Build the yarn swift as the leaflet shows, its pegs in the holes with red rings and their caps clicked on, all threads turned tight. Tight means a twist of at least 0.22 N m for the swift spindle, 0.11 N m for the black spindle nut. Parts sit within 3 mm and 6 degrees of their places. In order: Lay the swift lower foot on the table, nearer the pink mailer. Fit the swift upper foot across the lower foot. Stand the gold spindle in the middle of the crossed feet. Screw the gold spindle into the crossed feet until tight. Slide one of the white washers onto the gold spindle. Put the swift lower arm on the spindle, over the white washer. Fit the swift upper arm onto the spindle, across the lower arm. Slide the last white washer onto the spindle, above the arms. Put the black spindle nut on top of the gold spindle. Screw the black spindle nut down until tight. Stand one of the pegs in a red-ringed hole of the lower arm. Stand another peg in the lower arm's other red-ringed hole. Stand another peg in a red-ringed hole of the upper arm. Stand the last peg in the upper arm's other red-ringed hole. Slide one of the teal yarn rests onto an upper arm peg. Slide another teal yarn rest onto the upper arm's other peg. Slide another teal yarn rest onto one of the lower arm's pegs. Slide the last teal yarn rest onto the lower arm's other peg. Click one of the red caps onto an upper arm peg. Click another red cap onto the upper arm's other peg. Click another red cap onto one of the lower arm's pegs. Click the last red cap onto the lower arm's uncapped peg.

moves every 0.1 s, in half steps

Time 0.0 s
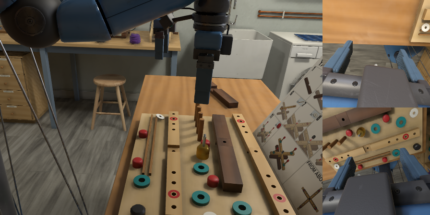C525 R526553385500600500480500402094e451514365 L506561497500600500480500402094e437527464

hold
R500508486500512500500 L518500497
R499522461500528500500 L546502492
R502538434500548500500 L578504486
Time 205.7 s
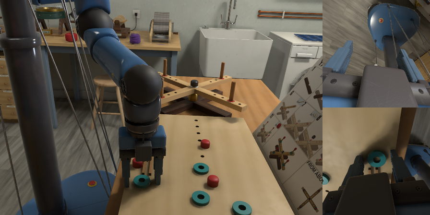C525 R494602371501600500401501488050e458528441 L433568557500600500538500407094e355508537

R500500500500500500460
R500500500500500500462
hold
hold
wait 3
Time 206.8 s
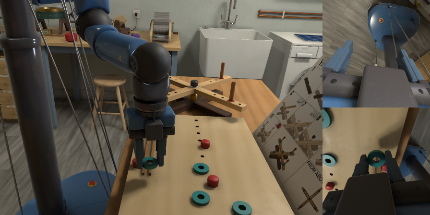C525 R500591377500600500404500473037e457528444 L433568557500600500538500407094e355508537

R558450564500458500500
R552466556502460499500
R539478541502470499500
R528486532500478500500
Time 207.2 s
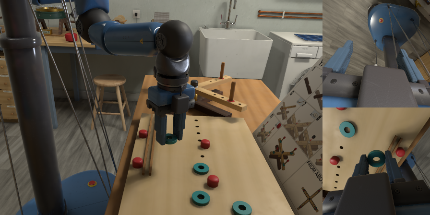C525 R510584388500600500414500449037e457529447 L433568558500600500538500407094e355508537

R531484547500472500500
R537476569502460499500
R534468592502452499500
R524466609500448500500
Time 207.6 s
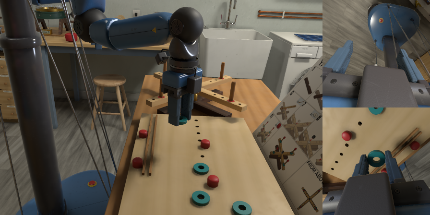C525 R517578405500600500434500425037e453529451 L433568557500600500538500407094e355508537

R512466617500448500500
R503468618503450500500
R495470617503452500500
R488472617502454499500
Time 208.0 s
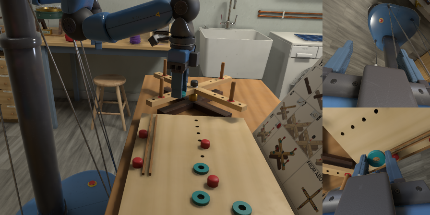C525 R517571432500600499468499405037e444528455 L433568557500600500538500407094e355508537

R482472616502456499500
R478474617503456500500
R476474614503458500500
R477476605503464500500
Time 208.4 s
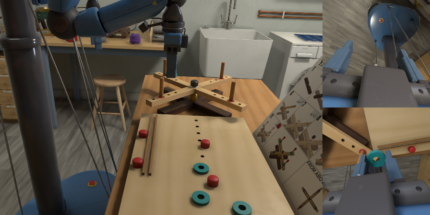C525 R511565457500600499500499400037e435527451 L433568557500600500538500407094e355508537

R481482583501472502500
R488488555501480502500
R495494528503490500500
hold
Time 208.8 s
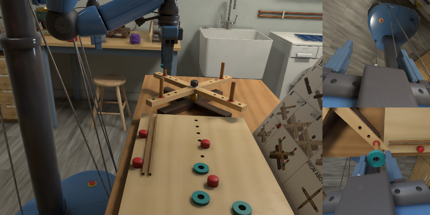C525 R509562467500600500512500401037e435527447 L433568557500600500538500407094e355508537

hold
R500500500
R498502501
R493512500505500494500
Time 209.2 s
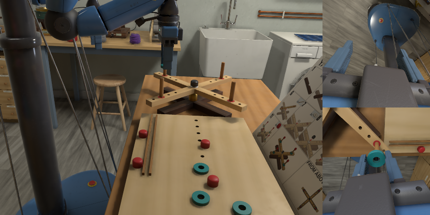C525 R509563467501600501512501401037e435527447 L433568557500600500538500407094e355508537

R486524498510500486500
R482528496513500483500
R483524497512500486500
R490522497509500489500
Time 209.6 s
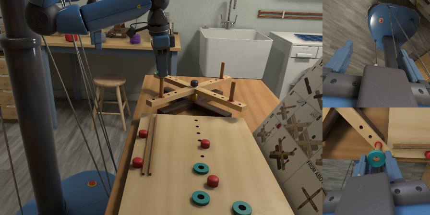C525 R505569466511599510513508401037e422523446 L432568557500600500538500407094e355508537

R497520500506500491500
R501514502
R501508502
R504504502500500503500
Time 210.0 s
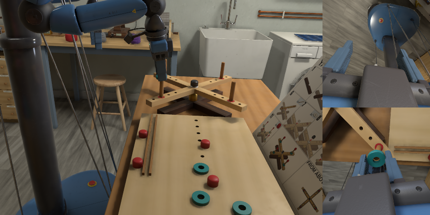C525 R505572467514598512513510401037e419522446 L433568557500600500538500407094e355508537

R504502502496500505500
R504502502489500513500
R500504500484500519500
R500506500487500517500
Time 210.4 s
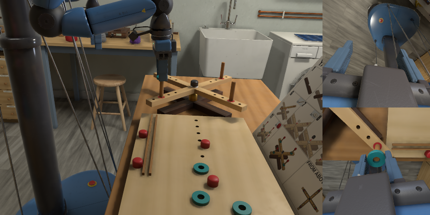C525 R506573467504600503513503401037e426525445 L432568557500600500538500407094e355508537

R499506498491500511500
R499504498
R497500500498500501500
hold
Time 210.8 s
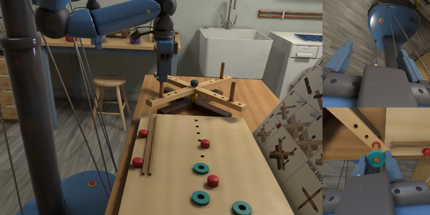C525 R506573467500600500513500401037e429525445 L433568557500600500538500407094e355508537

hold
R500518500
R501536502
R500540500
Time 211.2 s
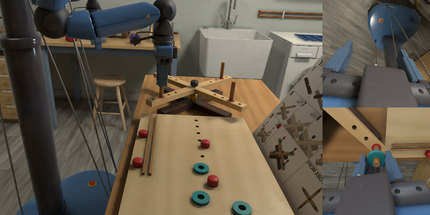C525 R506578467500600500512500401037e429525445 L433568557500600500538500407094e355508537

R500540500
R500540500
R500538500
R500530500
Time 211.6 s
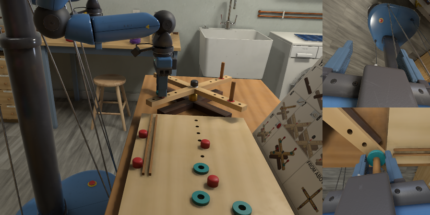C525 R506587467500600500512500401037e429525445 L433568557500600500538500407094e355508537

R500522500
R500516500
R500512500
R500504500
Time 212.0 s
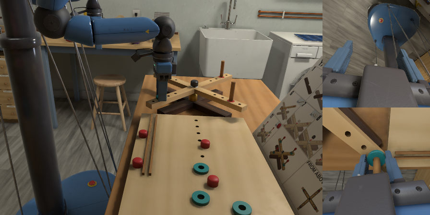C525 R506591467500600500512500401037e429525445 L433568557500600500538500407094e355508537

R501494502
R501490502
R503492500500500500517
hold
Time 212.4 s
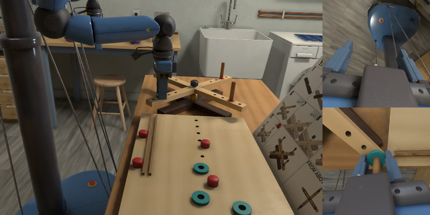C525 R506589467500600500512500401037e429525445 L433568557500600500538500407094e355508537

hold
hold
hold
hold
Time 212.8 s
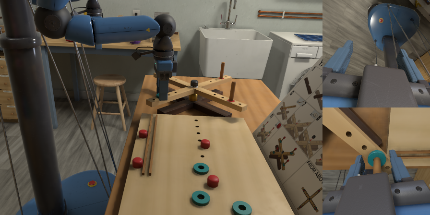C525 R506589467500600500512500401054e429525445 L433568557500600500538500407094e355508537

hold
hold
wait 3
R499500498
hold
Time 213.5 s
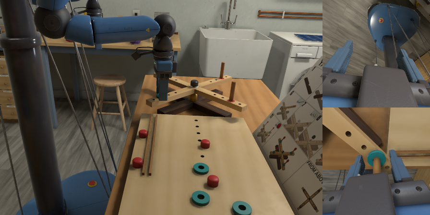C525 R506589467500600500512500401054e429525445 L433568557500600500538500407094e355508537

hold
hold
R502480499
R509462496500502500500
R534462483502510499500
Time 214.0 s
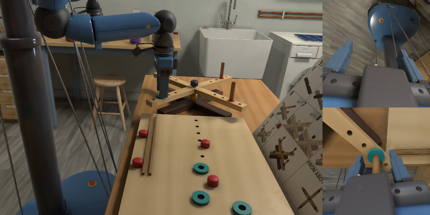C525 R507585466500600500512500401054e429526446 L433568557500600500538500407094e355508537

R558470471502516499500
R561478468500516500500
R556486472500516500500
R546490475502514499500
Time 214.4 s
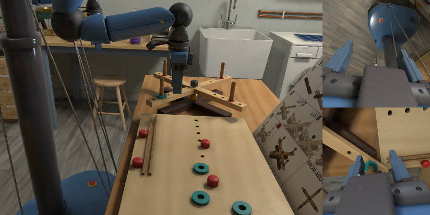C525 R519580460501600501499501400054e440528451 L433568557500600500538500407094e355508537

R539490472502512499500
R549490452500516497500
R560492430500524497506
R555496409500526497500
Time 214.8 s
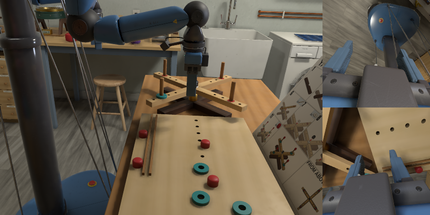C525 R531578450503600502486503401054e450529452 L432568557500600500538500407094e355508537

R545500399500524497500
R529504410500520497500
R514504431499514496500
R506502447499510496500
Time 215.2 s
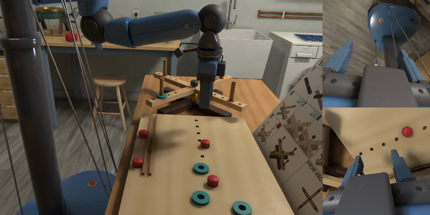C525 R538579430505600503471504404060e458529450 L433568557500600500538500407094e355508537

R501504453499510498500
R499508434498514497500
R498514408497520495500
R491520391494528495500
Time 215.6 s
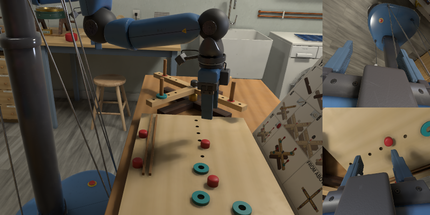C525 R538580415508600501460505408060e461528448 L432568558500600500538500407094e355508537

R482526385492532496500
R473528387491534494500
R465528397490534493500
R468522422489528495500
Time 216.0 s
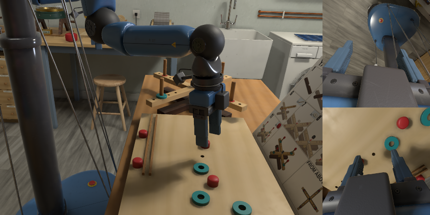C525 R533587390512599493439502421060e463528444 L433568557500600500538500407094e355508537

R477516450490518497500
R488508477495510496500
hold
R500500500
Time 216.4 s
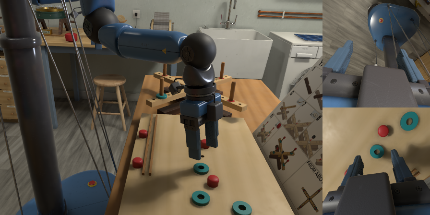C525 R530589383513598488432501427060e462528443 L433568557500600500538500407094e355508537

hold
R500504500
R500530500
R500556500498500501500
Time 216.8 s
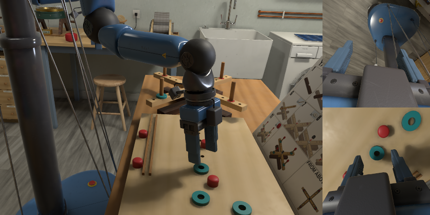C525 R530592383513598488432501427060e463528443 L433568557500600500538500407094e355508537

R500558500
R500542500
R500522500
hold
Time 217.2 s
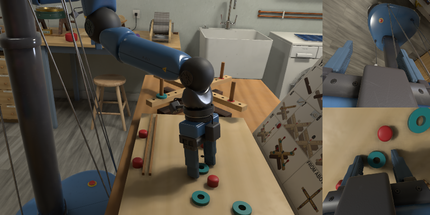C525 R530602383513598488432500427060e464528442 L433568557500600500538500407094e355508537

hold
R498500501500500500460
R500500500500500500460
R500500500500500500460
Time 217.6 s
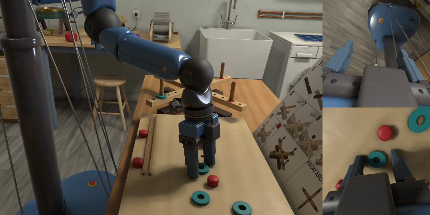C525 R530602383513598488432500427051e464528442 L433568557500600500538500407094e355508537

hold
R500500500500500500460
R500498500500500500490
R500498500500500500490
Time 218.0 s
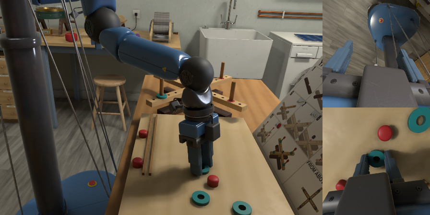C525 R530601383513598488432500427034e464528442 L433568557500600500538500407094e355508537

R500500500500500500490
hold
hold
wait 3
R504472512500496500500
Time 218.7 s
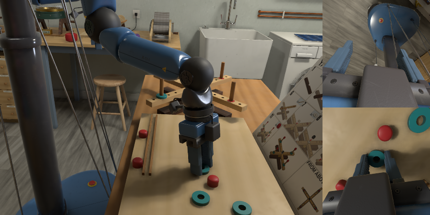C525 R530602383513598488432500427034e464528442 L433568557500600500538500407094e355508537

R508446529501492502500
R520440562501484502500
R529442592501478502500
R533450612501474502500
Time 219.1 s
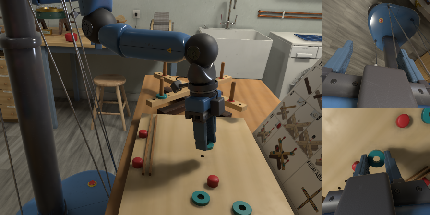C525 R534589396513599489440499420034e460528447 L433568557500600500538500407094e355508537

R535460618502470503500
R539466620504468502500
R540470621503468500500
R539472620503470500500
